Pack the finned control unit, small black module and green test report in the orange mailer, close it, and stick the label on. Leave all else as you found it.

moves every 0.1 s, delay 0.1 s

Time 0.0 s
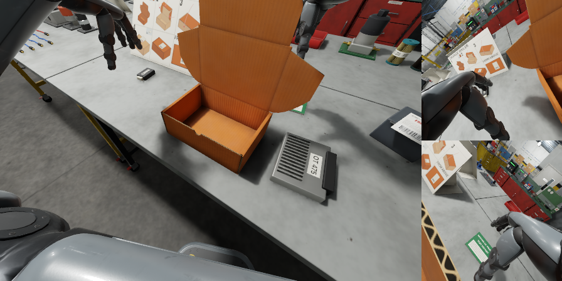C551 R552544365500600500520500598096t517487622i529606624m506607625r482607621e605529282 L441549367501600499481499402096t517513622i529394623m506393625r482393621e381552292

hold
R500499500 L500499500
R500495500e500496500 L500496500e500496500
R500491500e500491500 L500491500e500491500
R500487499e500486500 L500486499e500486500
R500483499e500483500 L500483499e500483500
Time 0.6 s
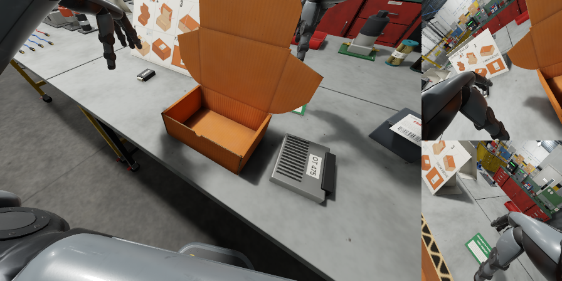C551 R552543365500600500520500598096t517487622i529606624m506607625r482607621e605529282 L441549367501600499481499402096t517513622i529394623m506393625r482393621e381552292

R500479500e500480500 L500479500e500480500
R500476500e499478500 L500476500e501478501
R500477500e499479500 L500477500e501479501
R500480500e500481500 L500480500e500481501
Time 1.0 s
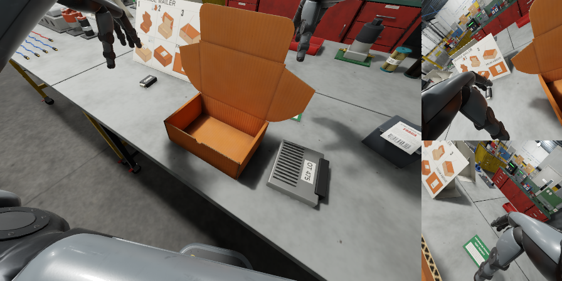C551 R552542365500600500520500598096t517487622i529606624m506607625r482607621e605529282 L441548367501600499481499402096t517513622i529394623m506393625r482393621e381552293

R500479500e500481500 L500480500e500480500
R500481500e500481500 L500481500e500481500
R500480500e500481500 L500480499e500481500
R500481500e500481500 L500481499e500481500
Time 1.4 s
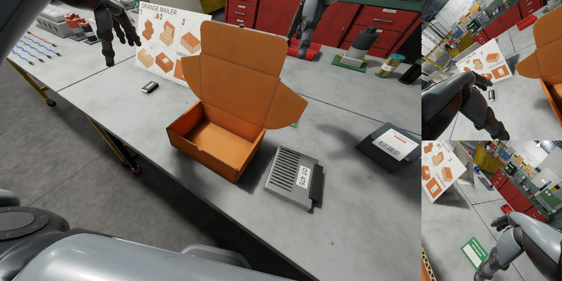C551 R552541365500600500520500598096t517487622i529606624m506607625r482607621e604528282 L441547367501600499481499402096t517513622i529394623m506393625r482393621e381551293

R500481500e500481500 L500481500e500481500
R500482499e501482500 L500482500e500481500
R500479500e501479500 L500479500e500479500
R500478500e500478500 L500478500e500478500
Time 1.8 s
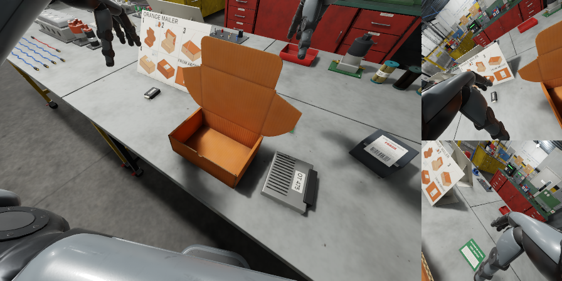C551 R552542365500600500520500598096t517487622i529606624m506607625r482607621e604528282 L441547367501600499481499402096t517513622i529394623m506393625r482393621e381551293

R500479500e500478500 L500478500e500478500
R500479499e500479500 L500479500e500479500
R500479500e500479500 L500480500e500479500
R500478500e500479500 L500479500e500479500
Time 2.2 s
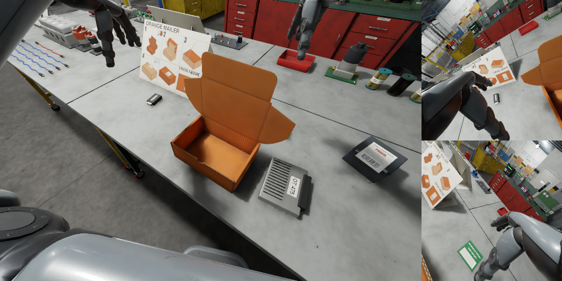C551 R552542365500600500520500598096t517487622i529606624m506607625r482607621e604529282 L441547367501600499481499402096t517513622i529394623m506393625r482393621e381551293

R500478500e500479500 L500478499e500478500
R500479500e500479500 L500478499e500479500
R500480499e500479500 L500479500e500480500
R500479499e500479500 L500479500e500479500
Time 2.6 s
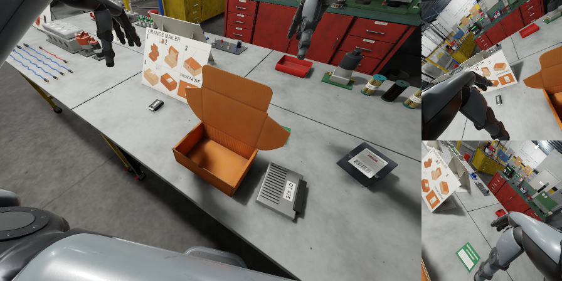C551 R552542366500600500520500598096t517487622i529606624m506607625r482607621e604528282 L441547367501600499481499402096t517513622i529394623m506393625r482393621e381551293

R500479500e500479500 L501480500e500479500
R500480500e500479500 L501480500e500479500
R500479500e500479500 L500479500e500479500
R500479500e500479500 L500479499e500479500
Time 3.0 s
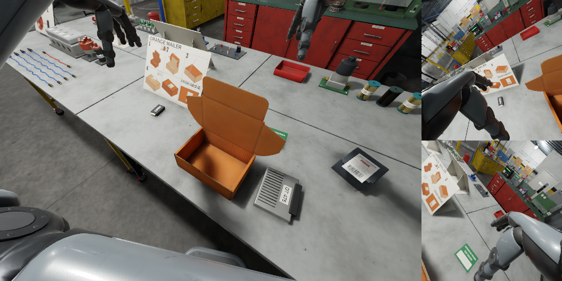C551 R552542365500600500520500598096t517487622i529606624m506607625r482607621e604528282 L441547367501600499481499402096t517513622i529394623m506393625r482393621e381551293

R500479500e500479500 L500479499e500479500
R500479500e500479500 L500479500e500479500
R500479500e500479500 L500479500e500479500
R500481500e501480499 L500481500e500480499
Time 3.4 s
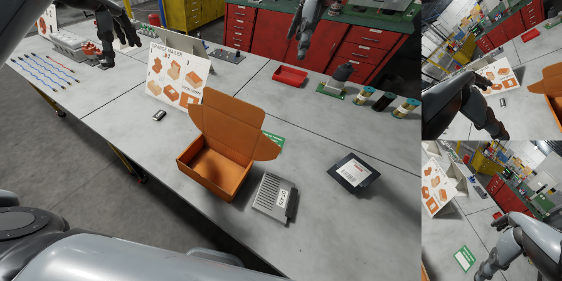C551 R552542365500600500520500598096t517487622i529606624m506607625r482607621e604528282 L441547367501600499481499402096t517513622i529394623m506393625r482393621e381551293

R500485499e502482499 L500485500e499483498
R501490499e502487499 L500489500e499487498
R500494500e501493499 L500493500
hold
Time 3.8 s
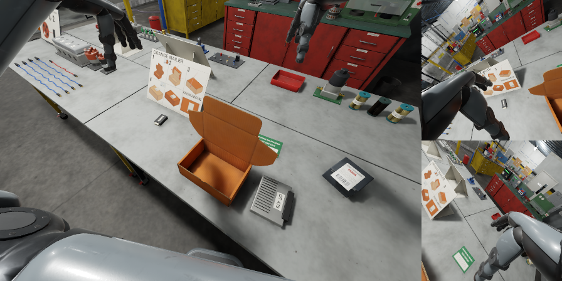C551 R552544365500600500520500598096t517487622i529606624m506607625r482607621e605529282 L441549367501600499481499402096t517513622i529394623m506393625r482393621e381552292

L500499500
R500499500
hold
hold
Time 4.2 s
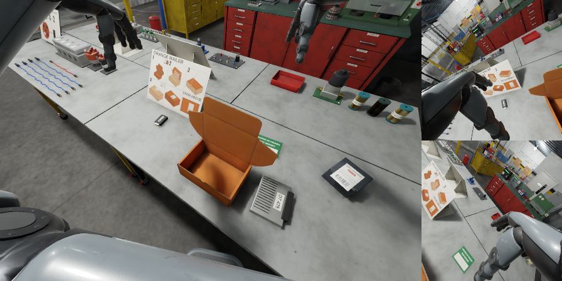C551 R552544365500600500520500598096t517487622i529606624m506607625r482607621e605529282 L441549367501600499481499402096t517513622i529394623m506393625r482393621e381552292

B497500500
B486500500
B471500500
B459500500
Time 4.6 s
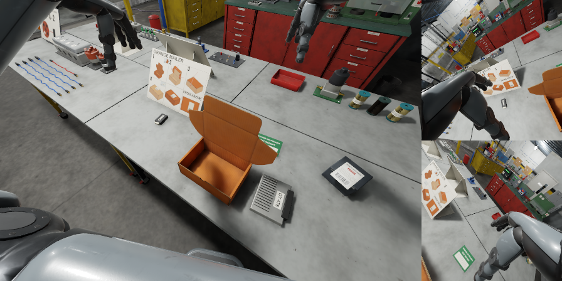C552 R552544365500600499520501598096t517487622i529606623m506607625r482607621e605529281 L441549366500600498481499402096t517513622i529394623m506393625r482393621e381552291

B457500500
B464500500
B481500500
hold
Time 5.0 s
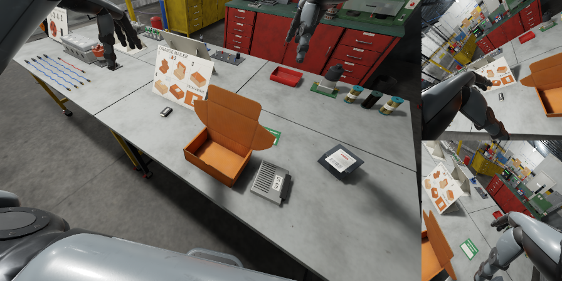C551 R552543366501600501520499598096t517487622i529606623m506607625r482607621e605529285 L441548367501600500481500402096t517513622i529394623m506393625r482393621e382552295

hold
hold
hold
L498495490
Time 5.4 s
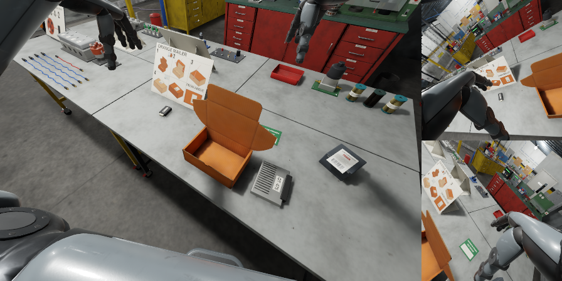C552 R552545365500600499520501598096t517487622i529606623m506607625r482607621e604529279 L441550366500600498481498402096t517513622i529394623m506393625r482393621e380552289

hold
hold
hold
hold
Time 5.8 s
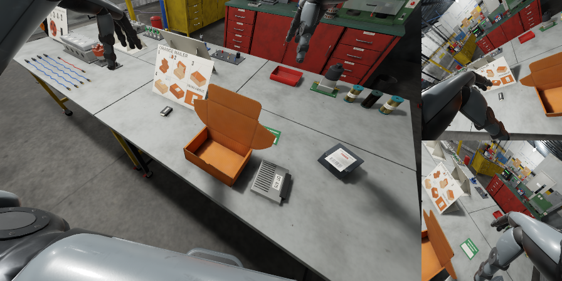C551 R552543366500600500520500598096t517487622i529606623m506607625r482607621e605529283 L441548367501600500481500402096t517513622i529394623m506393625r482393621e381552294

hold
Rt500498500i500503499m500501500
Rt500492496i501510495m500506497r500503499
Rt500484491i502516490m500511493r499508495
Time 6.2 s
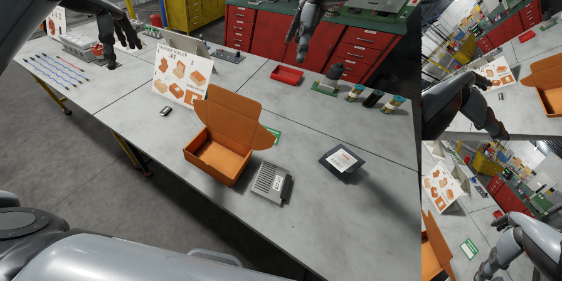C551 R552544365500600500520500598096t517486621i529608623m506608625r482607621e605529282 L441549367501600499481499402096t517513622i529394623m506393625r482393621e381552292

Rt500481488i502518487m500518487r498518488
Rt500485490i502515487m500518487r498519486
Rt500491492
Rm500506495r499507494
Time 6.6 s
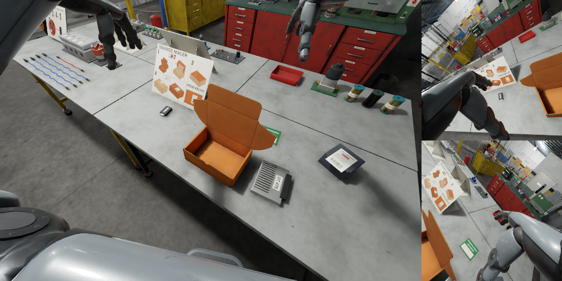C551 R552544365500600500520500598096t517466609i532627609m506628611r480626608e605529282 L441549367501600499481499402096t517513622i529394623m506393625r482393621e381552292

hold
Rr500502498
R511507494499497506500
R526518486498494515500
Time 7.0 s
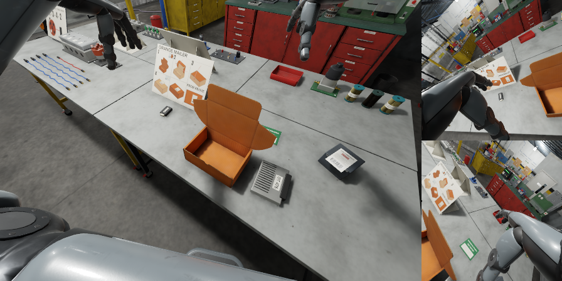C551 R552544365499600500519500598096t517464607i532630607m506631608r480631604e605529282 L441549367501600499481499402096t517513622i529394623m506393625r482393621e381552292

R537527480496493523500
R540531477493493528500
R536532479490495529500
R529533482488498529500
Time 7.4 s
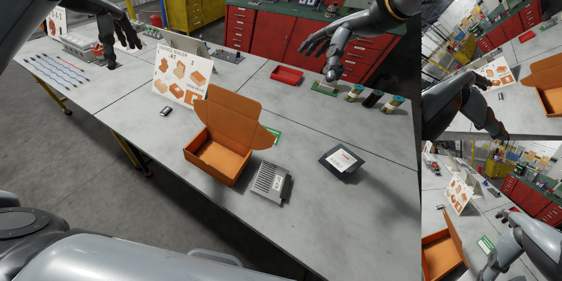C551 R564553358472596493509510599096t517464607i532630607m506631608r479631604e617540266 L441549367501600499481499402096t517513622i529394623m506393625r482393621e381552292

R521533486485501528500
R517533488483503527500
R515532489482505526500
R513532489480507525500
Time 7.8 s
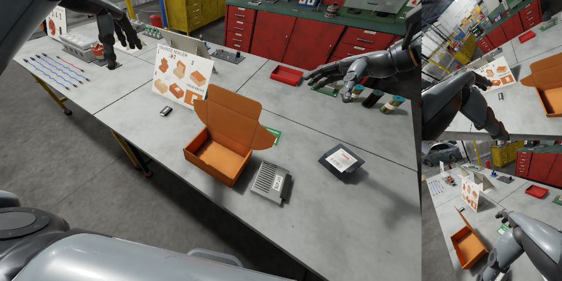C551 R574569349432569475500535594096t517464607i532630607m506631608r479631604e622551255 L441549367501600499481499402096t517513622i529394623m506393625r482393621e381552292

R510530490480508523500
R506530490480509522500
R503529491480510521500
R501528492479511520500
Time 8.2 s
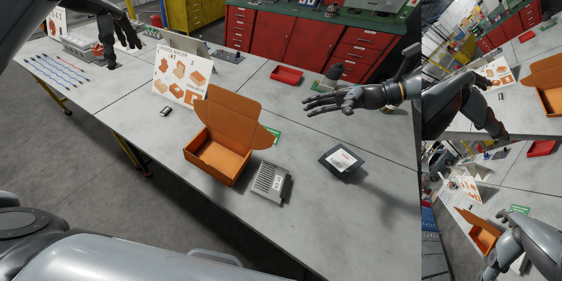C551 R576581345410532470495560580096t517464607i532630607m506631608r479631604e622561251 L441549367501600499481499402096t517513622i529394623m506393625r482393621e381552292

R500527492479512520500
R499526492479513520500
R499526492478514519500
R498525492478514518500
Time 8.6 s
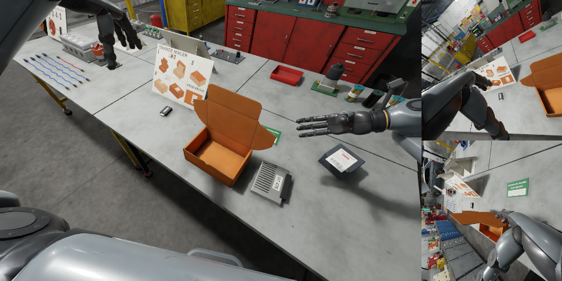C551 R576591342401496484487579560096t517464607i532630607m506631608r479631604e621570246 L441549367501600499481499402096t517513622i529394623m506393625r482393621e381552292

R496524492478514518500e499510481
R495523493478514517500
R494523493478515517500
R494521493478515517500
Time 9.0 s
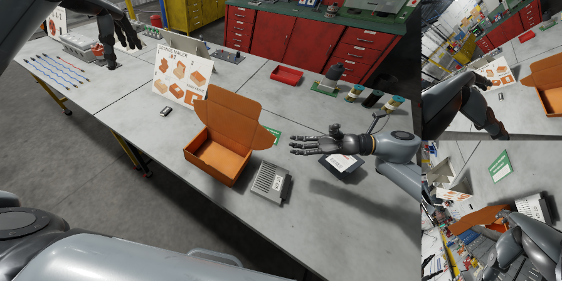C551 R574601339406469511475590536096t517464607i532630607m506631608r479631604e621575238 L441549367501600499481499402096t517513622i529394623m506393625r482393621e381552292

R494520492478515517500
R494520493478515516500
R493519493478515516500
R492518494478516516500
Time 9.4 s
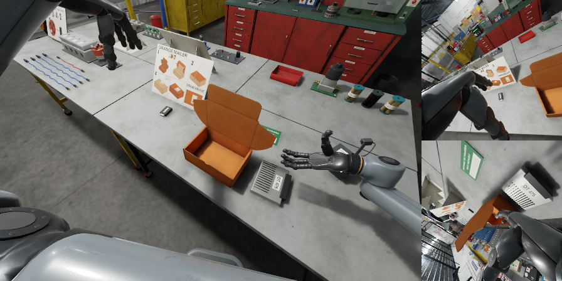C551 R572609338422456544457589514096t517464607i532630607m506631608r479631604e619579228 L441549367501600499481499402096t517513622i529394623m506393625r482393621e381552292

R492517494478516515500
R492517494477515515500e499498482
R493516494477515515500e499497484
R492516495477516515500e498498484
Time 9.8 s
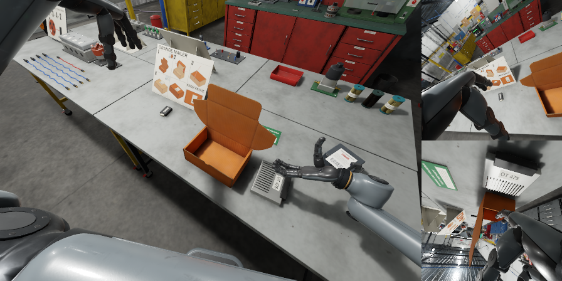C551 R570616336443459571441581500096t517464607i532630607m506631608r479631604e618579220 L441549367501600499481499402096t517513622i529394623m506393625r482393621e381552292

R492514495477516515500
R492514495477516515500
R493513496477516514500
R493513497477515514500
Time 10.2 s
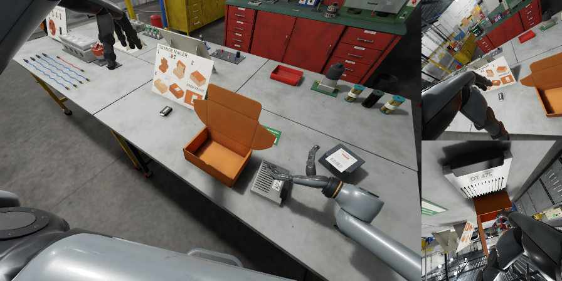C551 R568624335475480595421561491096t517464607i532630607m506631608r479631604e617579213 L441549367501600499481499402096t517513622i529394623m506393625r482393621e381552292

R493512497477515514500
R493512497477515514500
R494512497476515514500
R494511498475515514500
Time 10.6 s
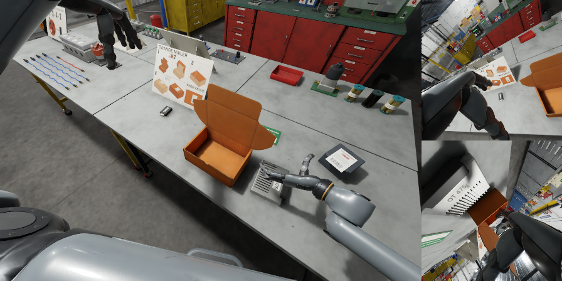C551 R565630334499511599408539494096t517464607i532630607m506631608r479631604e616579211 L441549367501600499481499402096t517513622i529394623m506393625r482393621e381552292

R495510499475515513500
R495511499475515513500
R496510500476515513500
R497510500475514513500e505496519
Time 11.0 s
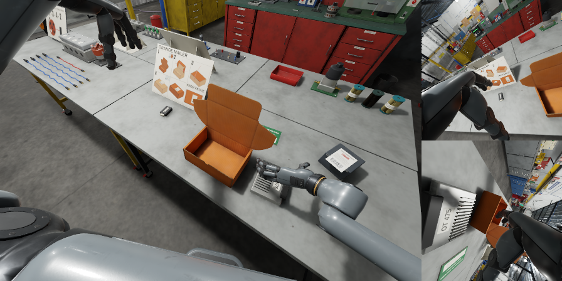C551 R564636333515547587402520506096t517464607i532630607m506631608r479631604e618578216 L441549367501600499481499402096t517513622i529394623m506393625r482393621e381552292

R498510500475514513500e505495522
R498511500475513513500e505493525
R499510500474513512500
R500510501473513512500
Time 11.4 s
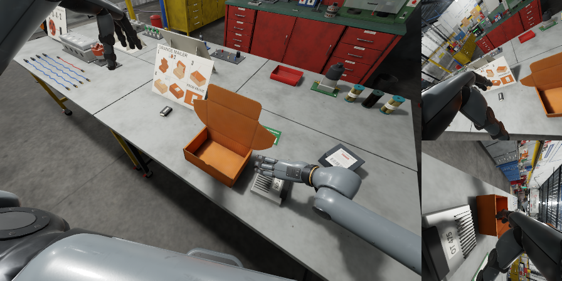C551 R564642332518578560403505522096t517464607i532630607m506631608r479631604e620577225 L441549367501600499481499402096t517513622i529394623m506393625r482393621e381552292

R501511501473513512500
R502511501473513512500
R502511501473513512500
R503511502474512512500
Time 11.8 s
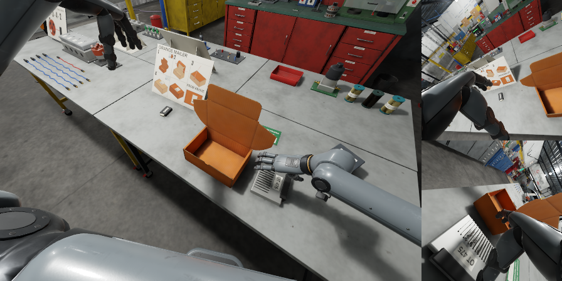C551 R564648331511597521409501541096t517464607i532630607m506631608r479631604e621575236 L441549367501600499481499402096t517513622i529394623m506393625r482393621e381552292

R501507501482508509500
R500503500492504504500
hold
hold
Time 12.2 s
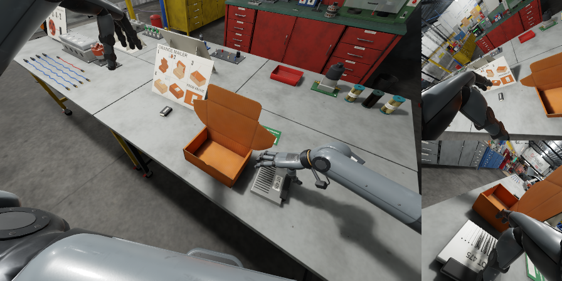C551 R564651331501600499413502550096t517464607i532630607m506631608r479631604e619577243 L441549367501600499481499402096t517513622i529394623m506393625r482393621e381552292

hold
hold
R500511500
R500522500500499500500
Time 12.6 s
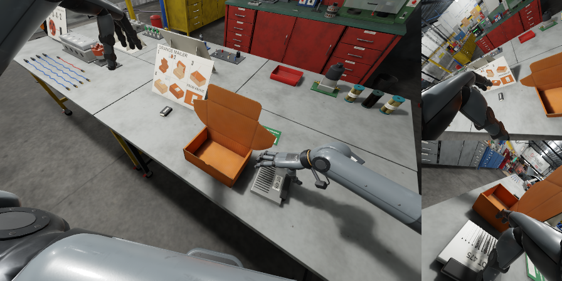C551 R564651331502600500413502550096t517464607i532630607m506631608r479631604e619577243 L441549367501600499481499402096t517513622i529394623m506393625r482393621e381552292

R500524500
R500520500
R500518500
R500516500
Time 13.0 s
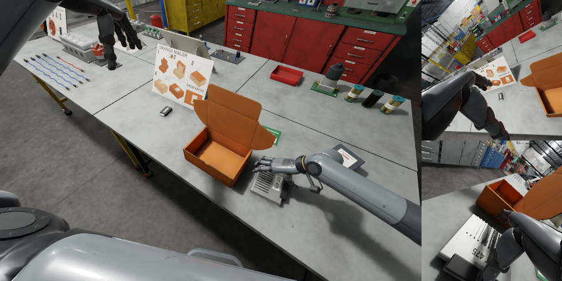C551 R564661331501600499413502549096t517464607i532630607m506631608r479631604e617582244 L441549367501600499481499402096t517513622i529394623m506393625r482393621e381552292

R500509500
R500503500
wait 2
Rt500503502i500496503m500497503r500497503
Rt500505504i499494505m500495505r501495505
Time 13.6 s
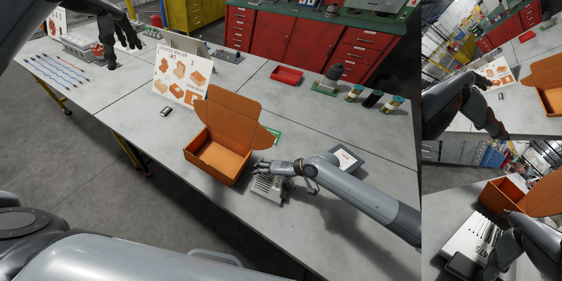C551 R564664331502600499413502549096t517464607i532630607m506631608r479631604e616584244 L441549367501600499481499402096t517513622i529394623m506393625r482393621e381552292

Rt500505505m500494505r501495504
Rt500504505i499495504m500494504r501494505
Rt500504505i499495504m500494504r501494504
Rt500505504i499495504m500495504r501495504
